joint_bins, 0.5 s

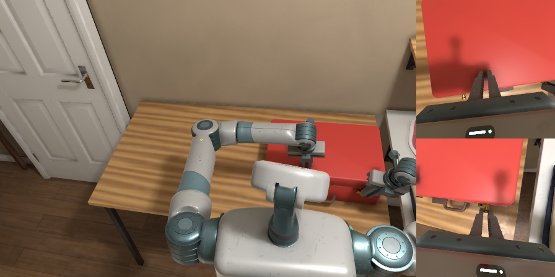R joints 99 76 -119 132 69 -52 69, 482 -332 877, 30 25 -92, -8 -95 -29, 14. L joints 82 7 -87 103 64 -89 91, 577 -112 931, 31 -11 -94, -8 -99 9, 12. Torso joints 701. Base. Camera -353 27 2050, 67 18 -72, 14 -98 -11

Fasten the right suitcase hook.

130 106 130 136 113 94 157 19 128 128 128 128 128 128 128 23 128 128 128 128
